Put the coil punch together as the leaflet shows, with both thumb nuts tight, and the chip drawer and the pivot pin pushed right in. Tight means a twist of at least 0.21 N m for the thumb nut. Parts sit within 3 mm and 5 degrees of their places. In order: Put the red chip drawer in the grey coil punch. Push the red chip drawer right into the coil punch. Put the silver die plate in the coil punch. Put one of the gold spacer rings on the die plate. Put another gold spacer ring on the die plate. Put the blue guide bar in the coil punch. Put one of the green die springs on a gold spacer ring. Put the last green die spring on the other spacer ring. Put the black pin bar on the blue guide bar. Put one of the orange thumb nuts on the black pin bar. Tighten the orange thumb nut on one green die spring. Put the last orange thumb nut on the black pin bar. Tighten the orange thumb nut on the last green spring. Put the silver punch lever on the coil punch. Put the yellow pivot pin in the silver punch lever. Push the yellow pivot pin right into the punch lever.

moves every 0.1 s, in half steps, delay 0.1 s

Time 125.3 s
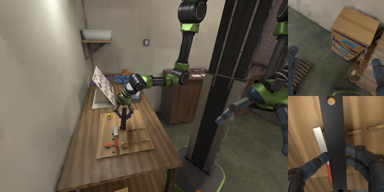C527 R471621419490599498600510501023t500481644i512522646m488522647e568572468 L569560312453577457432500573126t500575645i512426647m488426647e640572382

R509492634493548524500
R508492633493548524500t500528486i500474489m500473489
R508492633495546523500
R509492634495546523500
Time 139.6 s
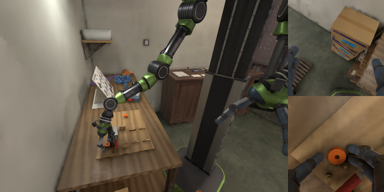C527 R449649385500600499538501593043t500469645i512529647m488529647e523556441 L569560312453577457432500573126t500575645i512426647m488426647e640572382

hold
Rt500505500i500495500m500495500
hold
Ri500495500m500495500
Rt500505500i500495500m500495500
Rt500504500i500495500m500495500
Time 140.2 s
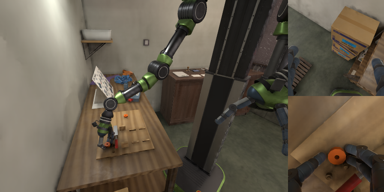C527 R449649385500600499538501593032t500474645i512524647m488524647e523556441 L569560312453577457432500573126t500575645i512426647m488426647e640572382

Rt500504500i500495500m500495500
Rt500504500i500495500m500495500
Rt500502500i500495500m500495500
Rt500505499i500496499m500496499
Rt500517493i500487495m500487495
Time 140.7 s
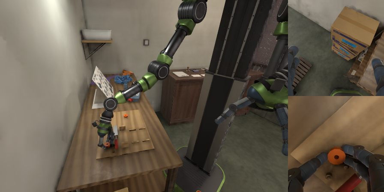C527 R449649385500600499538501593025t500477646i512520647m488519647e523556441 L569560312453577457432500573126t500575645i512426647m488426647e640572382

Rt500528486i500478490m500479490
Rt500531484i500476489m500476489
R501488501i500475489m500476489
R501472501
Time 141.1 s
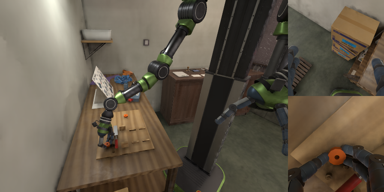C527 R449649385500600499538501593020t500481644i512519647m488518646e523556441 L569560312453577457432500573126t500575645i512426647m488426647e640572382

R504454510t500528486i500474488
R505438527
R511438558
R516448593500502500500
